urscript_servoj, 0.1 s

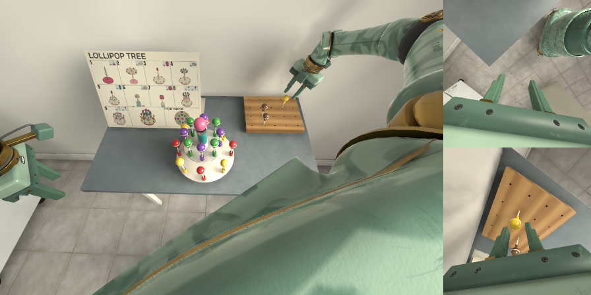R joints 83 72 -116 57 -70 65 -147, 419 -595 117, 15 23 -96, -97 -13 -18, 32. L joints 103 47 -111 111 116 -88 -1, 432 219 233, 0 0 -100, -100 -2 0, 48. Torso joints 398. Base. Head -33 60. Camera 102 -37 638, 42 -28 -86, -55 -83 0
servoj([1.4517, 1.2648, -2.0167, 0.9972, -1.2294, 1.1417, -2.5651]) # right
rq_move(182) # right
servoj([1.7952, 0.8246, -1.9411, 1.9357, 2.0223, -1.5327, -0.0089]) # left
rq_move(144) # left
set_torso([0.398])
set_base([0.000, 0.000, 0.0000])
set_head([-0.5832, 1.0404])

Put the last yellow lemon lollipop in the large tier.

servoj([1.3819, 1.2192, -2.0000, 0.9461, -1.1721, 1.1012, -2.5840]) # right
rq_move(170) # right
set_base([0.000, 0.000, -0.0001])
set_head([-0.5802, 1.0411])
